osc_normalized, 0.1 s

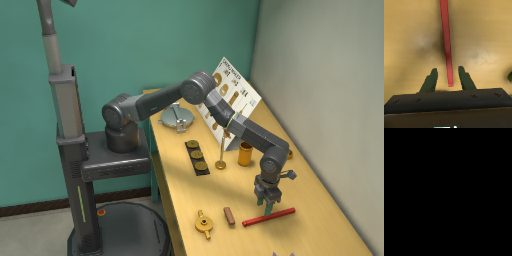R 524 -528 69, 0 0 -100, 12 -99 0, 44. Base. Camera -15 -1441 1153, 21 78 -58, 97 -24 4

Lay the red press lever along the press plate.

[0.004, -0.005, -0.074, 0.000, 0.000, 0.000, 0.19, 0.000, 0.000, 0.000]
